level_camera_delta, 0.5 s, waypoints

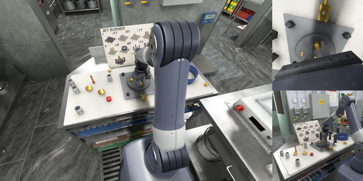R 30 576 512, -1 100 1, -75 0 -66, 24. Base. Head -14 52. Camera 647, 0 79 61, 100 0 0

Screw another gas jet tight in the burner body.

R499501501500529500515 B500499500
